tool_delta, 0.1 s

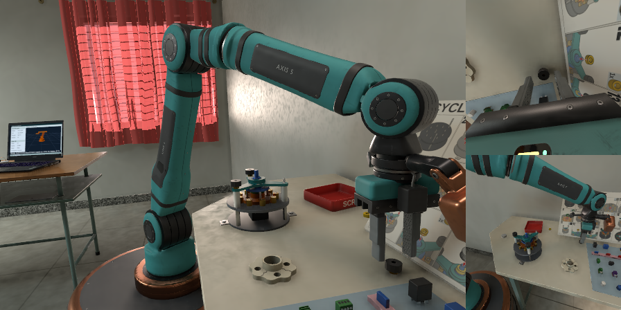R 242 242 440, 0 100 0, 99 0 15, 43. Camera 282, -1 17 99, 100 6 0

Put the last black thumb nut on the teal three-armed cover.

R500501512
